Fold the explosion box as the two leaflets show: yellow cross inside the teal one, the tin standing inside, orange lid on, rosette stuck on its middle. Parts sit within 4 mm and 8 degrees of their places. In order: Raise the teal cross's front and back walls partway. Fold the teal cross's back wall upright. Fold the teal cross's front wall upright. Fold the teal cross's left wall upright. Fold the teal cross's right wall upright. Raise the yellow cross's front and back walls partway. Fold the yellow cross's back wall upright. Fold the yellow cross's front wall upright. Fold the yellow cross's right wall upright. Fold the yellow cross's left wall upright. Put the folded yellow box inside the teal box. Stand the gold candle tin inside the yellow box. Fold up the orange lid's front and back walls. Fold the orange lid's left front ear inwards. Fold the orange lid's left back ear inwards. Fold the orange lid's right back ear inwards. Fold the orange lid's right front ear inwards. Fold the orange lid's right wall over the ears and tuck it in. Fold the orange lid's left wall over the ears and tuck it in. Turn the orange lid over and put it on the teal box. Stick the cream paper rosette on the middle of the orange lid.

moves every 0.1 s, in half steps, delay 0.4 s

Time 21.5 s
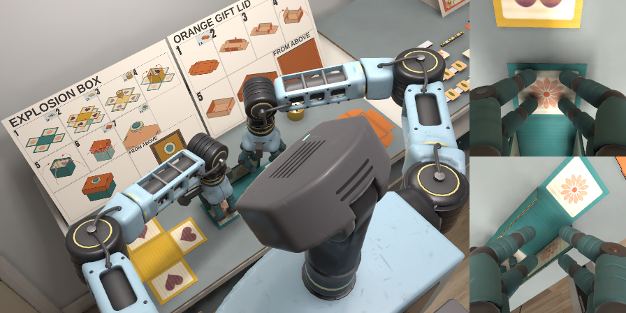C553 R499731417500600500596500474024t519480631i519520631m481520631r481481631e575669417 L470752399500600499441501581023t518519631i519480631m481481631r481520631e429679337

R513586514500548498500 Lm500499500
R510608509e494532499
R505602503
R502580499 Lm500499500
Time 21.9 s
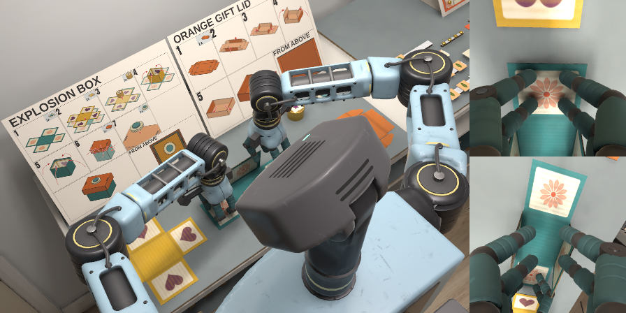C553 R502733422500600500570500429024t519480631i519520631m481520631r481481631e578671416 L470752399500600499441501581023t518519631i519480631m481481631r481520631e429679337

R500546498 Lr500497499
hold
hold
R500510498 Lr500498500
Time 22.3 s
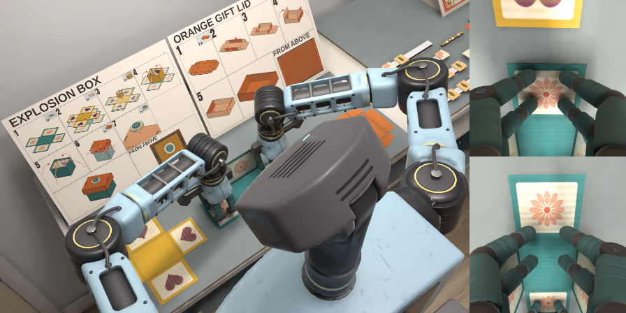C553 R504748423501600499558499419024t519480631i519520631m481520631r481481631e577676416 L470752399500600499441500581023t518519631i519480631m481480631r481520631e429679337

Rt499500500 Li500501500r500499500
Rm500500501 Lt500500501
Ri500499500r500499501 L490498491m500498501
L471474476499502504500r500500501
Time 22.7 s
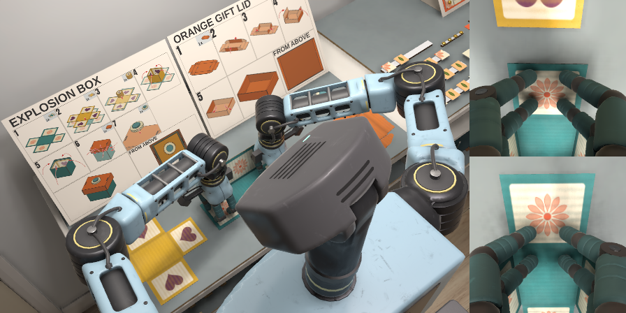C553 R504752423500600500558500419023t519480631i519520631m481520631r481481631e577676416 L470752399500600499441501581022t518519631i519481631m481481631r481518630e429679337

L448470460497500505500m500498501r500501501
Rt500499501 L433486446494500507500i500499500m500499500r500502500
L439510449494500507500m500501500
Ri500499501m500499501 L461522467r500501500
L486520488
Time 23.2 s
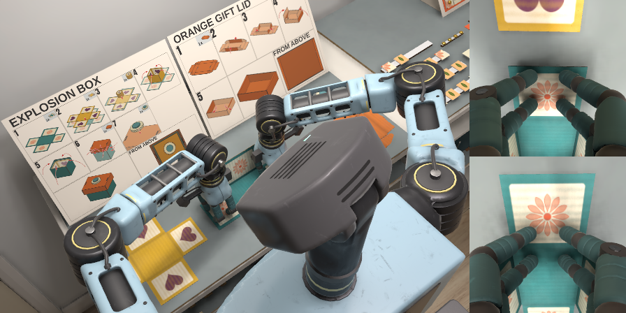C553 R504752423500600500558500419023t518481631i519520631m481520631r481481631e577676416 L467750397499600499441500581022t518519631i519482631m481480631r481518631e425677335

L507512504
Ri500501500 L513506507
L511504507
Rr500499501 L505500503m500499500
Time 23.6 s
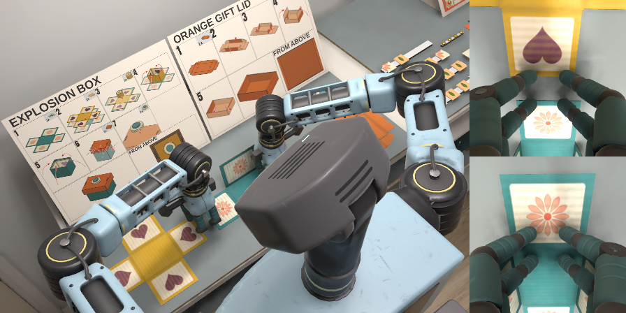C553 R504751423500600500558500419022t518481631i519519631m481520631r481481631e577676416 L459751390496600497441500581022t518520631i519481631m481480631r481519631e420677330

Rt500499500 L503492503
L505480503e501482504
L507468504r500501500e501480504
Rr500498501 L511458507m500499500e501476504
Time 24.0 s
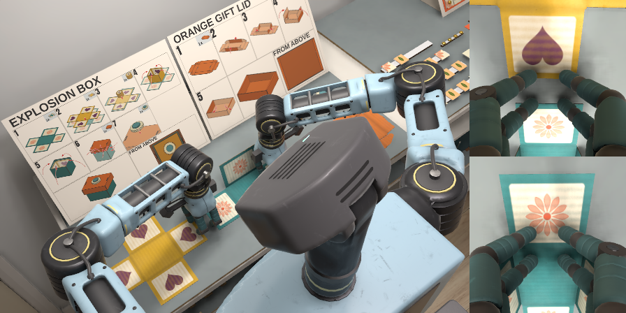C553 R504751423500600500558500419023t518481631i519519631m481519631r481480631e577676416 L460752391495600496441500581023t518519631i519481631m481481631r481519631e421678332

L516450510
L523448516
Rm500500499 L530448520501500496500
L537452526503500495500
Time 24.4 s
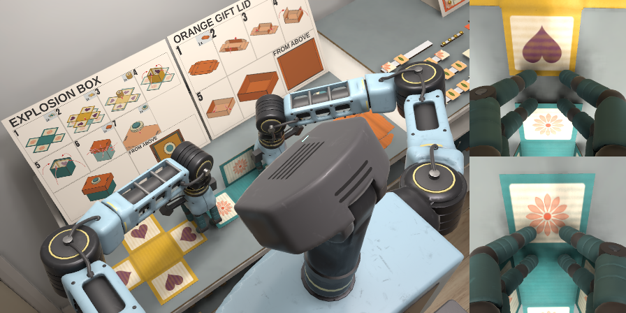C553 R504751423500600500558500419023t518480631i519520631m481520631r481481631e577676416 L460749391495600496441500581023t518519631i519481631m481481631r481519631e421675332

L542456529504500493500
Rt501498501 L545464532
Rm500500501 L549472533505500495500
L551482534503500495500
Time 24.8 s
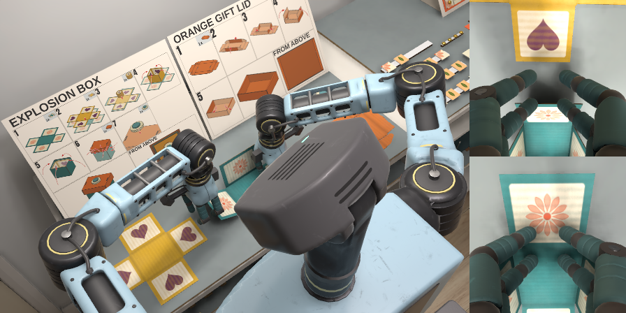C553 R504751423500600500558500419023t518480631i519520631m481520631r481481631e577677416 L463740393496600496441500581023t518520632i519481631m481480631r481519631e423671334

Rr500497501 L553490536
L553498536r500501501
L551506536
L545520532502500499500
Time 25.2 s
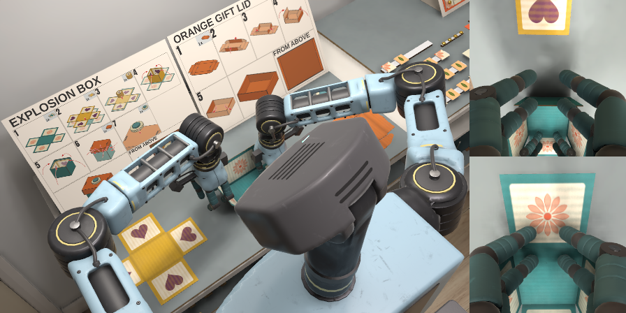C553 R504751423500600500558500419023t519480631i519520631m481519631r481481631e577676416 L470734399499600499441500581023t518520632i519481631m481480631r481519631e428670338

Rm500501500 L539542526
Rt500498500 L530560520505500495500r500499499
Rr500497501 L521568514508500494500
Ri500499500 L516568510508500492500
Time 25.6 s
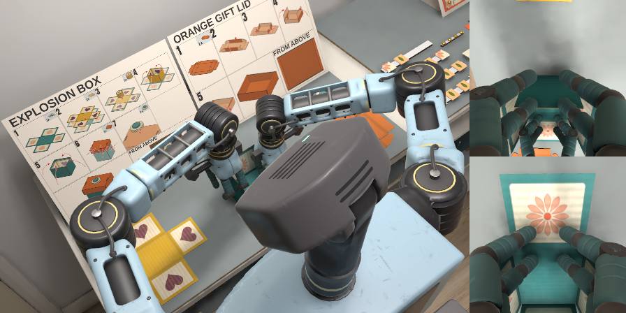C553 R504751423500600500558500419023t519480631i519520631m481519631r481481631e577676416 L479734405500600499441501581023t518519632i519481631m481480631r481520631e437671343

L509564506506500493500
L506552501505500495500m500501500
Rt500499501r500496501 L502532500503500497500
hold
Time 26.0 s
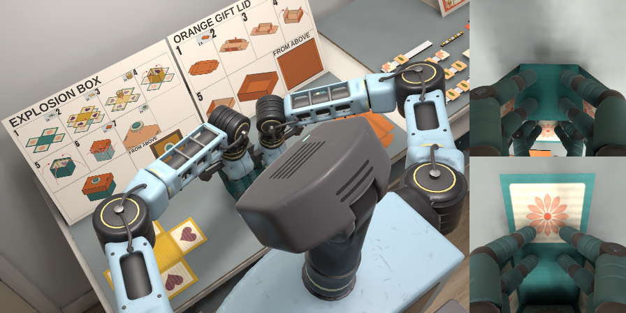C553 R504751423500600500558500419024t519480631i519520631m481519631r481481631e577676416 L484743408503600501441501581023t518519632i519481631m481480631r481519631e441676345

Rt499499501
Lr500500501
Lm500500501
Rt499500500
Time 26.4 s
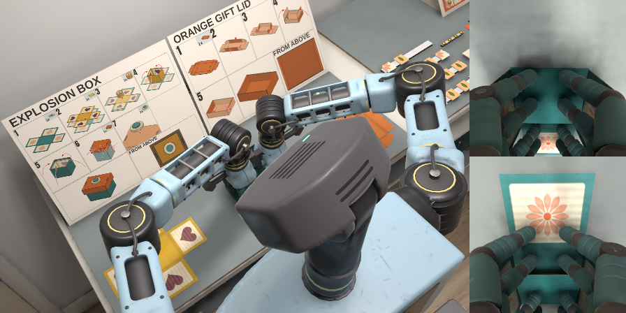C553 R504751423500600500558500419024t519480631i519520631m481519631r481481631e577676416 L485751409506600503441501581023t518519632i519481631m481481631r481519631e441680344

Rm500502501 Lr500501501
hold
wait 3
Rt500500501
Ri500500501
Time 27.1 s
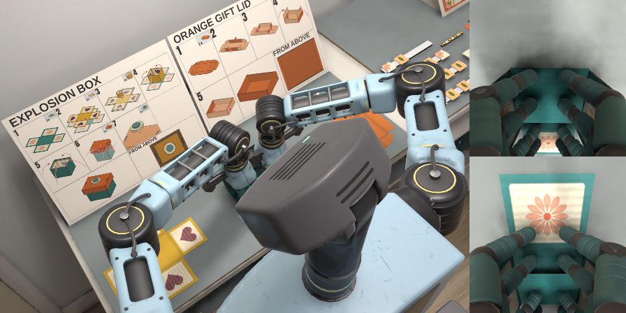C553 R504751423500600500558500419023t518480631i519520631m481519631r481480631e577677416 L485751409506600504441501581023t518519632i519481631m481480631r481519631e441680344

Rt501500501
Rm500502501 Lr500502500
Lr500502500
Rr500497501 Lr500502501
Lm500499500
Rt501500500r500498501
L500484500r500502501
L503448503497500503500
Ri500500499 L505410503497500505500
Rm500502501r500498501 L507388504497500505500r500500499
Rt500499500 L493402494496500507500
R501510496500500500500r500498501 L472438479494500507500r500499499
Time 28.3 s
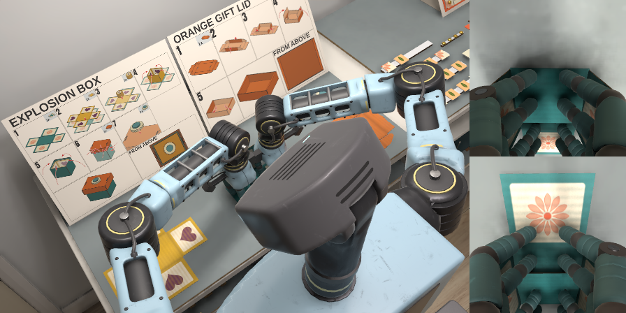C553 R504751423501600500558500419023t519481631i519520631m481520631r481480631e577676416 L485750409506600504441501581023t518519632i519481631m481480631r481520631e441679344

L460492471494500507500r500499500
L465542475
R500510498r500499501 L478578482
L486596488
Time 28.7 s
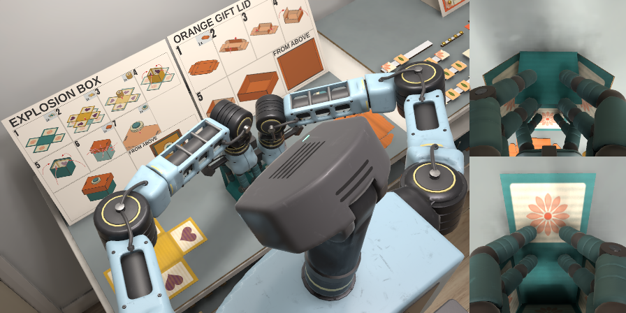C553 R504751423500600500558500419023t519481631i519519631m481520631r481480631e577676416 L485733409503600502441500581023t518519632i519481631m481480631r481520631e440670345

R513498505t499499500 L490592491
R535476517501498496500 L493578494
R561466536503498495500 L497554495
R581466554506500493500m500500499r500501500 L501528496
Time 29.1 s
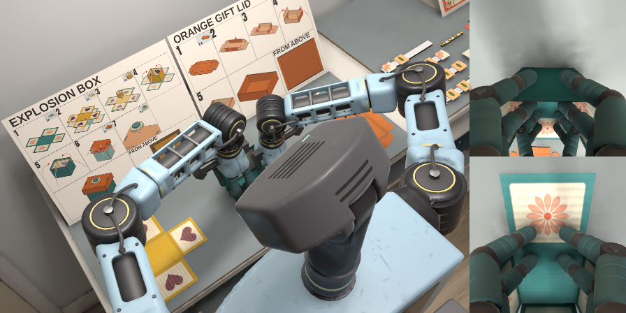C553 R504751423500600500558500419023t519481631i519519631m481520631r481480631e577676416 L480740406500600500441500581023t518519632i519481631m481480631r481520631e437674343

R578480549t500501500m500499499r500501499
R551494534
Rr500501499
Lm500499501
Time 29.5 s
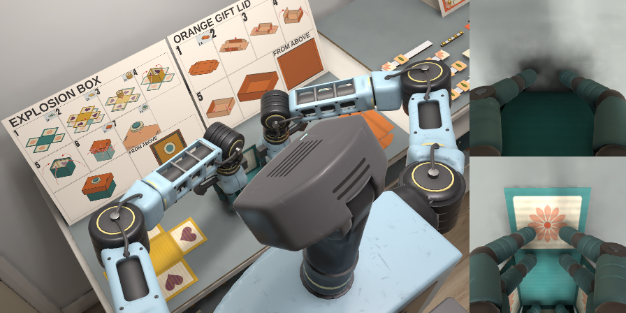C553 R510748428501600501559500419024t518480631i519519631m481521632r481479632e584674415 L479752405500600500441501581023t518519632i519481631m481480631r481519631e438679343

hold
Lm500499501
Lr500499501
Lt500500499m500498501
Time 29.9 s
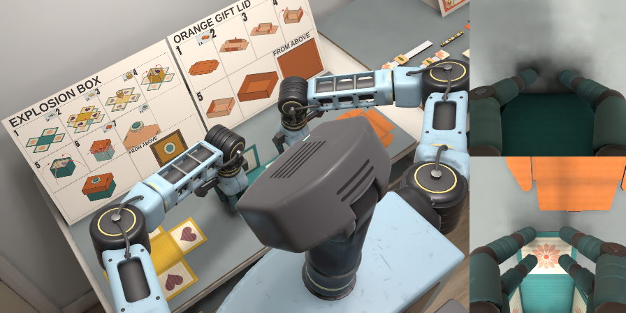C553 R518747433503600502558500419023t518481631i519519631m481520631r481480631e589674413 L479752405500600500441500581023t518519631i519481631m481481630r481520631e438679342

hold
R498500500
Lr500499501
hold
Lt500500501m500498502r500498501
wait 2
R525512517501500496500
R545522532503500497500 Lm500497501
R544530530503500497500
R525526515
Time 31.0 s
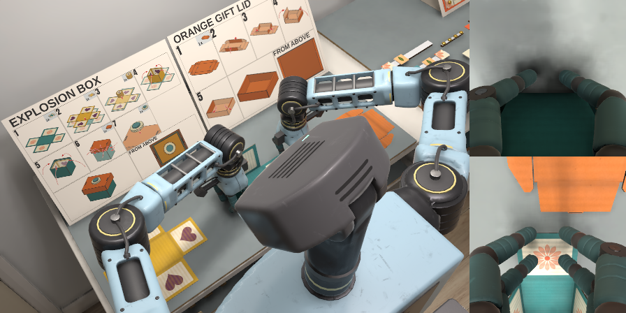C553 R518747433503600502558500419023t518481631i519519631m481520631r481480631e588674413 L479752405500600501441500581023t518519631i519481631m481481631r481520631e437679342

R500516498
R488508491
R486504490
R488502491
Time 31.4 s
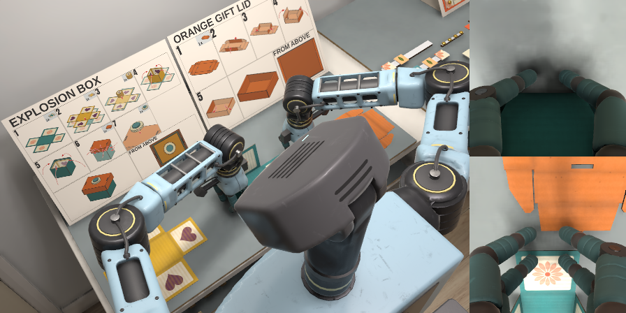C553 R524750437505600503558500419023t518481631i519519631m481520631r481480631e591674412 L479752405500600501441500581022t518519631i519481631m481481631r481520631e437679342

R488496491 Lr500499500
R488486491
R489474493m500499500 Lm500496501
R490462491
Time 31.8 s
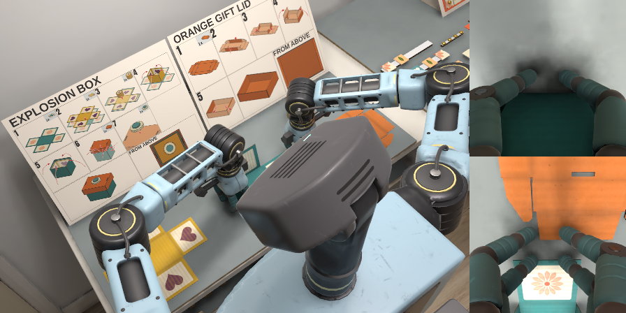C553 R524752437505600504558500419023t518481631i519519631m481520631r481481631e590675412 L479752405500600501441500581022t518519631i519481631m481481631r481519631e437679343

R486454488m500499500e500480502 Lr500502500
R481448485 Lr500503500
R474448481498500501500r500500501 Lr500503501
R467450475497500503500 Lt500500499r500504501
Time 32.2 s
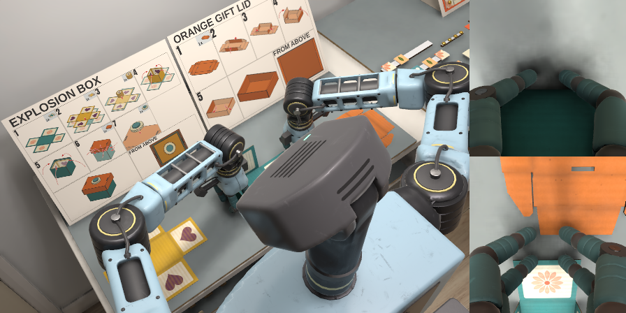C553 R523749437505600504558500419023t518481631i519519631m481520631r481481631e590674412 L479752405501600500441500581022t518519631i519481631m481481631r481517631e437679342

R460454471495500505500 Lm500495502
R455460468494500507500m500500501
R451468465494500507500
R448476462r500499500 Lr500505502
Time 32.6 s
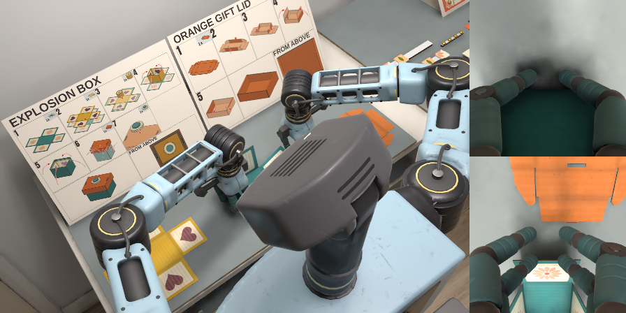C553 R520741435505600504559500419023t518481631i519520631m481519631r481480631e589671413 L479752405500600500441500581023t518519631i519481631m481481630r481518630e438679342

R446486460497500503500 Lm500494503
R446496460 Lt500500501
R448504462 Lm500493503
R451510465 Lr500506502
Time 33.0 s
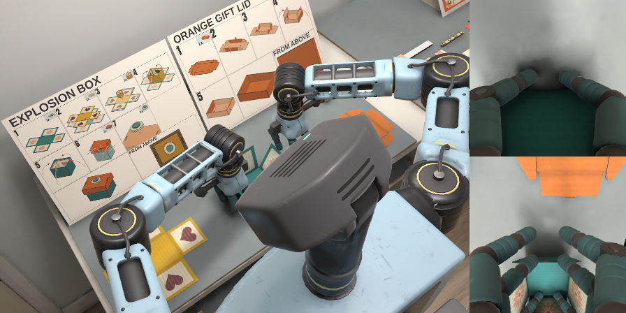C553 R513734430501600501559500419023t518481631i519519631m481519631r481481631e586670414 L479752405501600500441500581022t518519631i519481631m481482630r481518630e438679342

R458530469500500502500m500500499
R466550473497500503500 Lm500492502
R476564480494500507500 Lr500507502
R483568485494500509500e490524499
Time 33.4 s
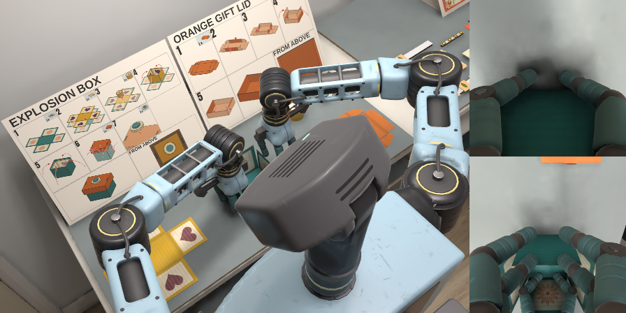C553 R505734424501600500559500419023t518481631i519519631m481519632r481480631e579671416 L479752405501600500441501581023t518519631i519481631m481482631r481518631e438679342

R488566489496500509500e494522499
R492560492496500507500r500500499 Lm500491502
R495542495 Lr500508502
hold
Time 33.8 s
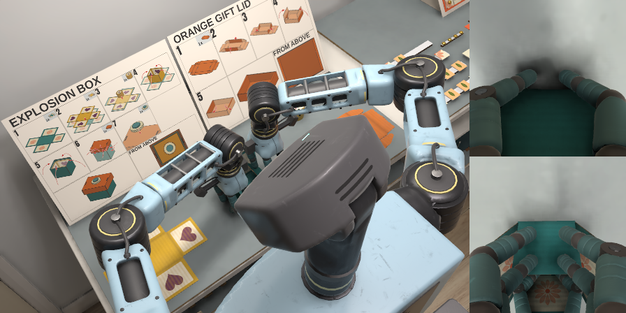C553 R499742420499600498559499419023t518481631i519520631m481519631r481480631e575674417 L479752405501600500441500581022t518519631i519481631m481482631r481518631e438679343

hold
Lr500508502
Rm500501501r500500501 Lm500491502r500508502
Lm500490503
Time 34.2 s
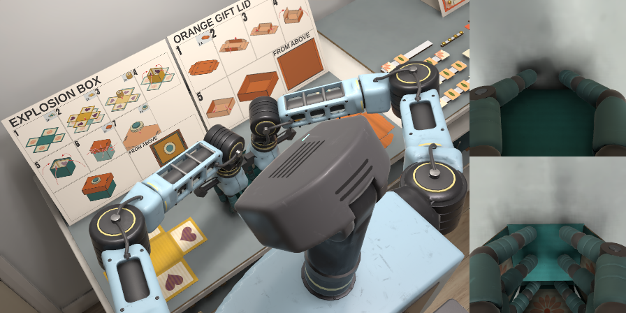C553 R498750419495600496559499419023t518481631i519520631m481519631r481481630e575677416 L479752405501600500441500581022t518519631i519481631m481481631r481518631e438679343

hold
Rr500500501
Rm500501501 Lr500508503
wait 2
Rm500501501r500499501 Lr500509502
hold
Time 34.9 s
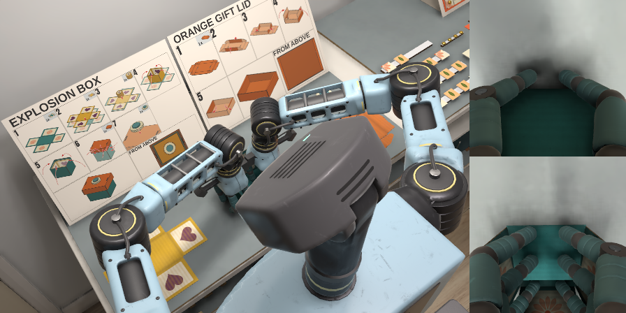C553 R498750419494600496559500419023t518481631i519520631m481519631r481481631e575677416 L479752405501600500441500581022t518519631i519481631m481480631r481519631e438679343

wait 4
Lm500490502
Rr500498501
R499500498m500502501
R497468497
R495430495503500497500
R493396494503500495500m500501500
R497388495504500493500m500499499r500501499 L499504496
R516418510504500493500 L502478499
R533460523506500491500 L504446501r500509502
R535502523 L505414503m500498500r500503500
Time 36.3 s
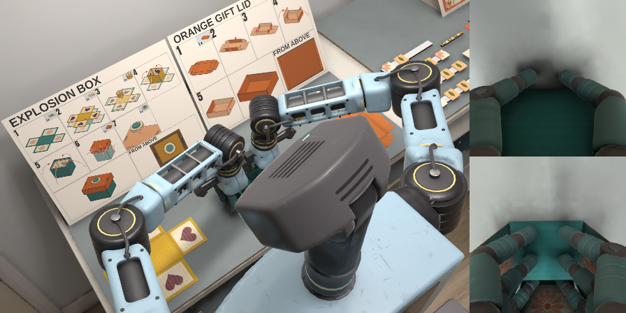C553 R497744418495600496559500419023t518481631i519520631m481521632r481479632e575674417 L479752405501600500441500581022t518519631i519481631m481480631r481519631e438679342

R525526515 L506404500m500506499r500495499
R520528509 L496430491m500508498r500493498
R521516514 L484462483
R529506518 L472486479r500496499
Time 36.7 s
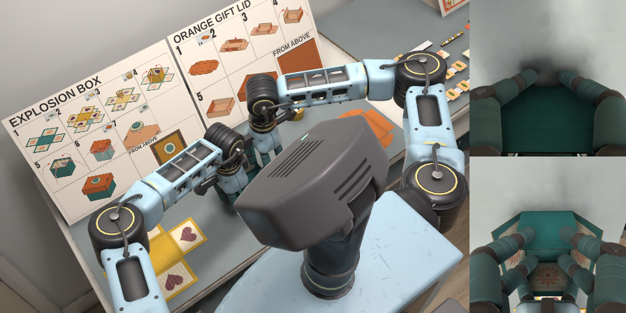C553 R500732421499600499559500419023t518481631i519520631m481520631r481481631e578670417 L479747406501600500441500581022t518519631i519481631m481472633r481527633e437676343

R529496518 L472492479
R518470511 L483470485
R504446501e502478500 L495448495
R497450495e493480502 L502450499
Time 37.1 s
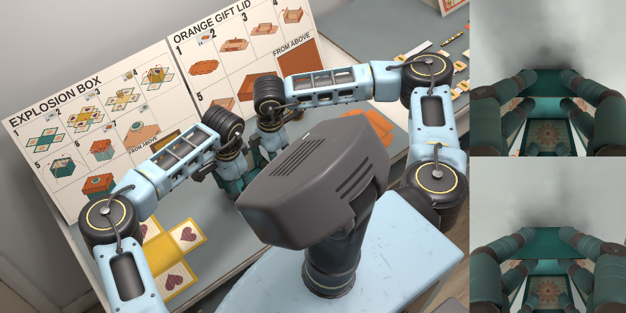C553 R504736423500600500558500419023t518481631i519520631m481520631r481481631e580671416 L478736404500600500441500581022t518519631i519481631m481479631r481521631e434671342

R497468495e493484502
L500488498
hold
hold
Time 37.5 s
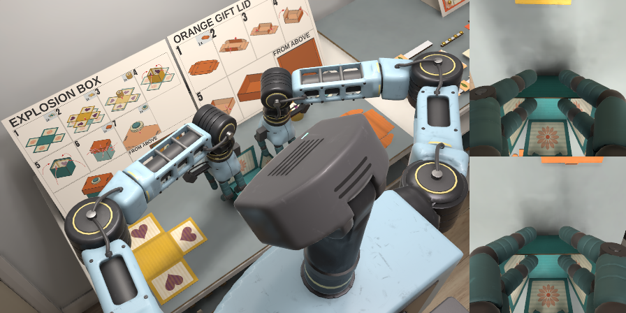C553 R507731425500600500558500419023t518481631i519520631m481520631r481481631e583669415 L476731403500600500441500581022t518519631i519481631m481480631r481520631e431668340

hold
hold
hold
R499500496 L499500496
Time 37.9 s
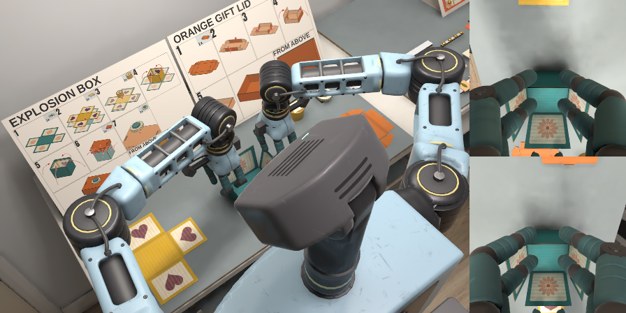C553 R507729425500600500558500419023t518481631i519520631m481520631r481481631e582668416 L476729403500600500441500581022t518519631i519481631m481480631r481520631e432668341

hold
hold
R501498496
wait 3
R475498461500480500500 L462498495500526500500
R451498424500460500500 L426498491500552500500
R432498394500444498500 L396498488500572500500
R426498384500438498500 L386498485502580500500
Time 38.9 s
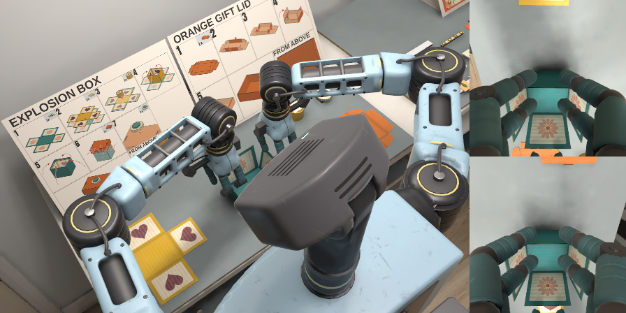C553 R507729425500600500558500419023t518481631i519520631m481520631r481481631e583668416 L476729403500600500441500581022t518519631i519481631m481480631r481520631e432668340

R427498382500438500500 L386498485501582502500
R429500383498438501500 L388498488501582502500
R429500381498438501500 L389498488500582502500
R429500381498438500500e392498493 L389498488500580502500
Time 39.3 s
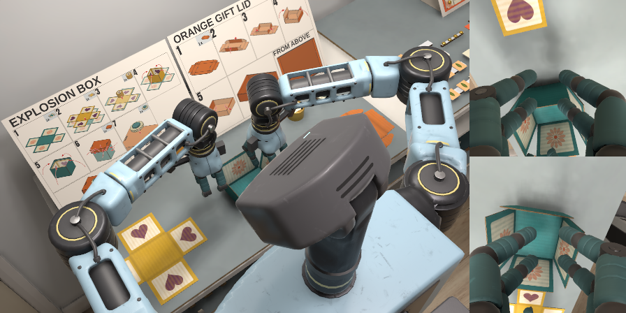C553 R498728411501600500577500437023t518481631i519520631m481520631r481481631e573668417 L462729402501600500472501596022t518519631i519481631m481480631r481520631e424668335

R429504383498438500500 L395504490501576502500
R428512385498438500500 L402510489501570502500
R428520385496440501500 L416520491501562502500
R432530388496440501500 L428530490503554505500
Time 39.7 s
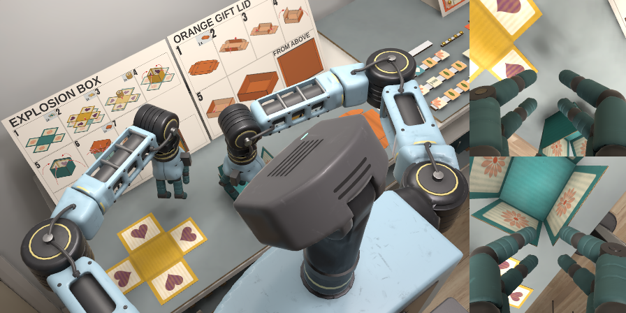C553 R486729392501600500595499468023t518481631i519520631m481520631r481481631e557669418 L444729400500600500518500598022t518519631i519481631m481480631r481520631e417668328

R434538388496440501500 L440538493503546505500
R433544390494442500500 L446542492505540505500
R433546390494442500500 L450544493503538505500
R433546392493442502500 L450544493503536505500
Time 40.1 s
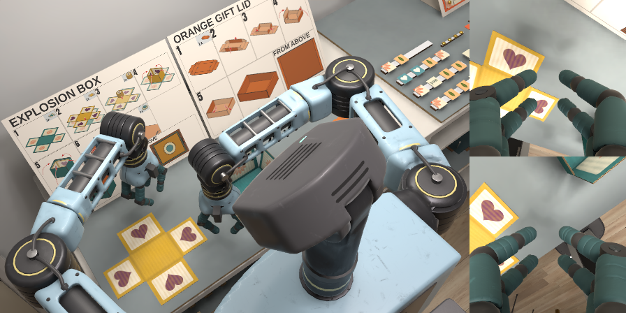C553 R474731373502600499600498503023t518481631i519520631m481520631r481481631e538670413 L429731399500600501553500585022t518519631i519481631m481480631r481520631e413669324

R433546392493442502500 L452546494505536505500
R437544397493446502500 L456544493505534505500
R457532427496462501500 L468530496503524503500
R477518459
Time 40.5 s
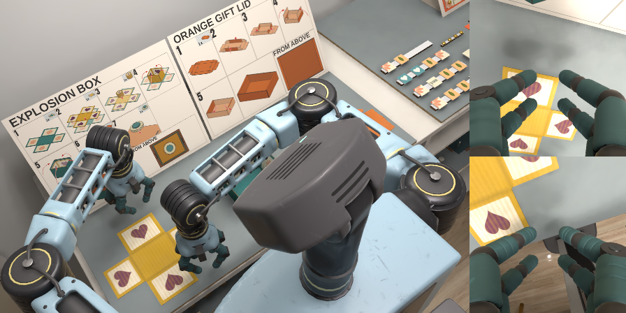C553 R462739355504600497593498536023t518481631i519520631m481520631r481481631e521675402 L419739398498600503571500570022t518519631i519481631m481480631r481520631e411672321

R493506488499492504500
hold
hold
hold
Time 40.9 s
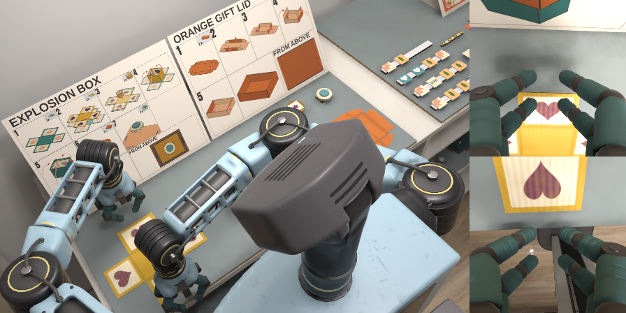C553 R454745341505600495582498558023t518481631i519520631m481520631r481481631e510679391 L413745397497600505581500559022t518519631i519481631m481480631r481520631e410675320

hold
hold
R506500501 L506498500
L506498501
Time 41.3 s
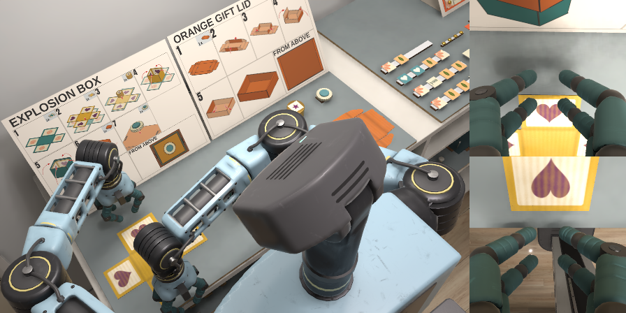C553 R453745341504600495581500559023t518481631i519520631m481520631r481481631e510679391 L413745398497600505581500559022t518519631i519481631m481480631r481520631e410675319

hold
hold
R502498500
hold
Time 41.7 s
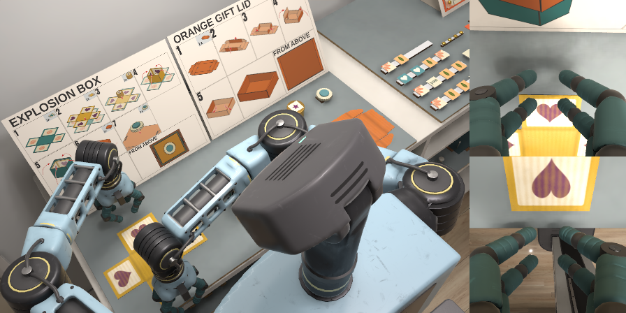C553 R454745341504600495581500559023t518481631i519520631m481520631r481481631e511679391 L413745398497600505581500559022t518519631i519481631m481480631r481520631e410675320

hold
R503518505500502500500 L506518501500502500500
R502534509 L509536504
R502542509 L509544504
R500534506 L506536501
R498520508 L508520494
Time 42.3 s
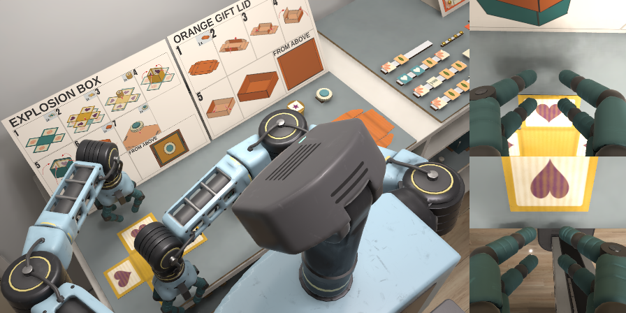C553 R454746342504600495581500559023t518481631i519520631m481520631r481481631e511679391 L413745398497600505581500558022t518519631i519481631m481480631r481520631e411675320

R496508509 L511508488
Rt501499500 L509502488
R498502508 L506500493
R499496506 L503494497
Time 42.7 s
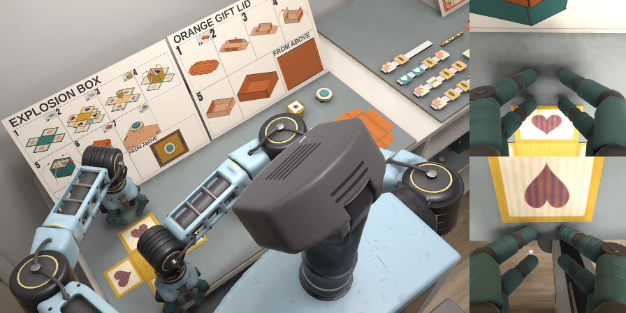C553 R453751343504600495581500558022t518481631i519520631m481520631r481481631e511682391 L414752398497600505582500558022t518519631i519481631m481480631r481520631e412678321

R499488506i500500501 L503486495500502500500
R498476508t500498501 L506476493
R498466508 L509466490
R495458513i500501501 L514458487
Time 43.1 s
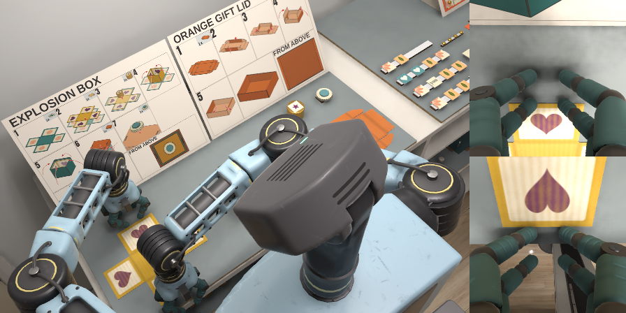C553 R453752344504600495581500558022t519481630i519519630m481520631r481481631e511682391 L415752397496600505581500558022t518519631i519481631m481480631r481520631e411678320

R491454518 L517454482498500500500m500501500
R485454525503500503500t501500500 L519456476496500499500
R480456530505500503500i500502500 L522458471495500497500
R476460537507500504500 L525464465493502496500
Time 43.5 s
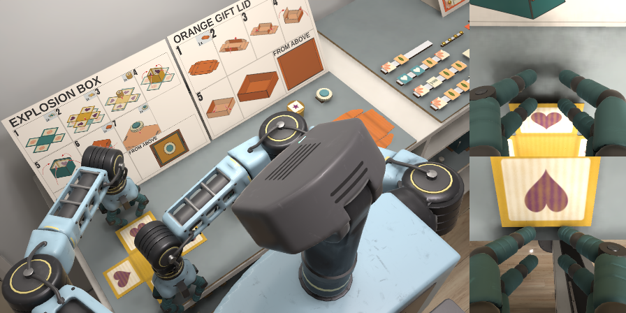C553 R452747344504600494582500558023t518480631i519519631m481520631r481481631e511680392 L415747397496600506582500558022t518519631i519481631m481480631r481520631e410676319

R473466543507500504500 L528468462493500496500
R472472546507500506500i500502501 L531474458493500496500
R472482546 L531480460493500496500
R479490534503500503500i500503501 L522488471
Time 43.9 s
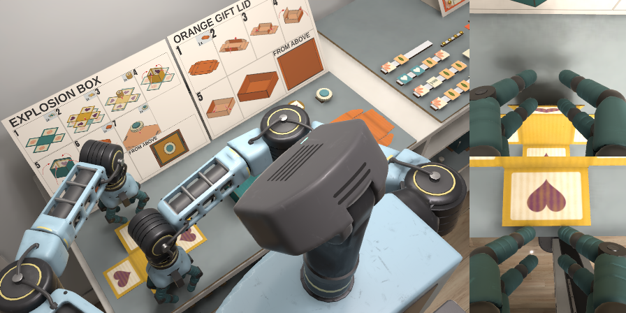C553 R450739348503600496582500558023t519480631i519519631m481520631r481481631e511676392 L418739393497600505582500558022t518519631i519481631m481481631r481519631e408673316

R489500518t500501500 L512496486
R508508494500500500500i500503502 L494504509500500500500m500499501r500501501
R523516473496500499500i500503502 L480510528501500502500
R533526459495500497500 L473520541505500503500
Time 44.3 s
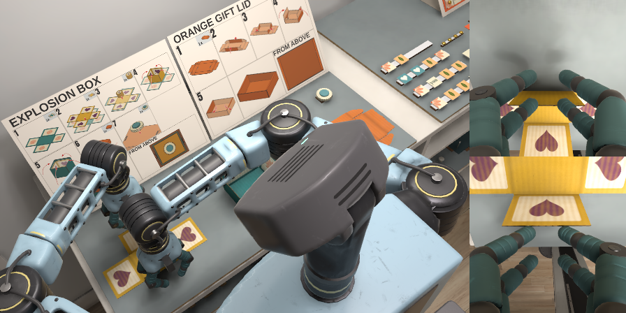C553 R445735354501600500581499558023t519480631i519519630m481520631r481481631e511673392 L423735386499600501582500558022t518519631i519481631m481481631r481519631e406671312

R534534455493500496500i500504502 L470530546
R533540459498500500500 L470538544502500500500
R530534464503500505500 L473542541497500497500
R520494476 L479554534500500500500m500499500
